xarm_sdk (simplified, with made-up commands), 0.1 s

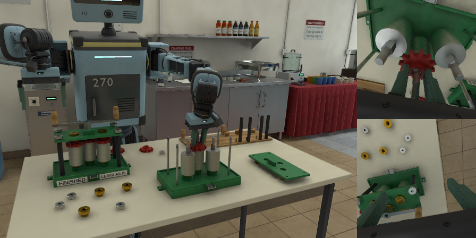R 442 -303 327, 0 1 -100, -1 -100 -1, 110. L 558 218 164, -27 1 -96, -2 -100 0, 27. Base. Camera 1473 -272 540, -88 39 -27, 40 91 1
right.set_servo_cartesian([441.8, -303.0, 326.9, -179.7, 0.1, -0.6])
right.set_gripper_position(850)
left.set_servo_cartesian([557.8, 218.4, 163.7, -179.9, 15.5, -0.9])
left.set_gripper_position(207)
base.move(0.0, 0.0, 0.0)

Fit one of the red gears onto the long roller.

right.set_servo_cartesian([442.0, -302.9, 326.9, -179.7, 0.1, -0.6])
left.set_servo_cartesian([557.8, 218.4, 161.7, -179.9, 15.5, -0.9])
left.set_gripper_position(299)
base.move(-0.1, 0.1, 0.0)
